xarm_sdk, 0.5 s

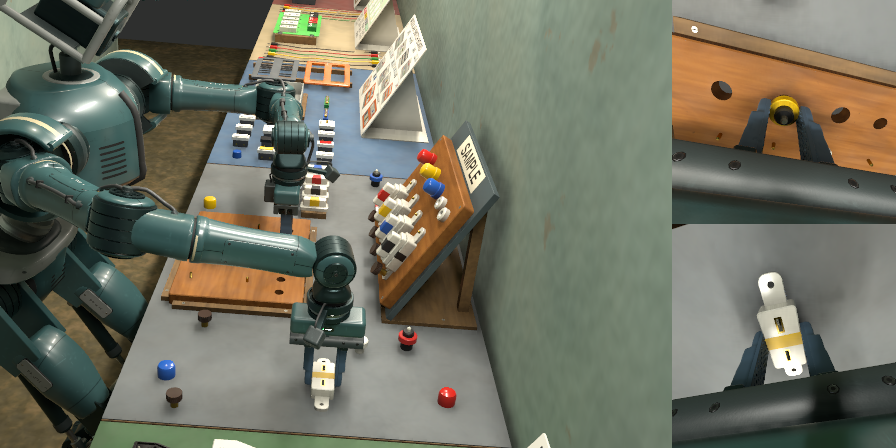R 588 -352 819, 0 1 -100, -99 -14 0, 35. L 445 25 850, 1 0 -100, 14 -99 0, 30. Base. Camera 696 -1318 1595, -10 88 -46, 98 15 8
right.set_servo_cartesian([587.8, -352.1, 819.3, -179.7, 0.4, -82.1])
right.set_gripper_position(271)
left.set_servo_cartesian([445.2, 24.5, 849.8, -179.9, -0.7, 7.9])
left.set_gripper_position(229)
base.move(0.0, 0.0, 0.0)

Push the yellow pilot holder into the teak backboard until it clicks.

right.set_servo_cartesian([588.1, -352.2, 819.3, -179.7, 0.4, -82.2])
right.set_gripper_position(0)
left.set_servo_cartesian([445.2, 24.6, 822.2, -180.0, -0.6, 7.9])
left.set_gripper_position(0)
base.move(-0.2, 0.1, 0.0)
